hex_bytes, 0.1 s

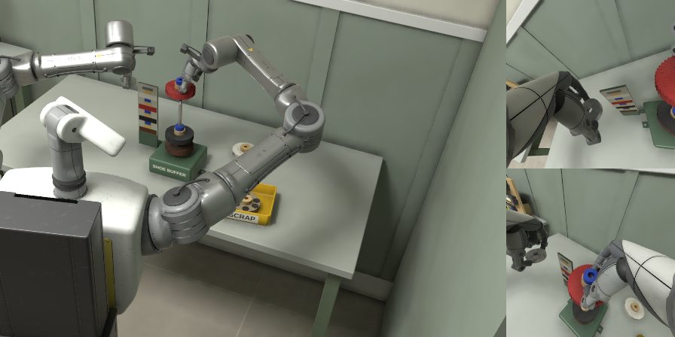R -131 879 1544, -47 89 -1, -2 0 100, 17, tips 16 27 122, 18 70 123, 7 49 67, -11 46 60. L -294 901 1571, 0 100 0, 14 0 -99, 26, tips 15 -20 122, 17 -77 124, 7 -49 68, -11 -47 60. Base. Camera 1929, 6 60 79, 99 -10 0

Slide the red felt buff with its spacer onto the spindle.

7F780C817800800800FC3800800800800800800800800800800800800800800800800800800E2F800800800800800800800800800800800800800800800
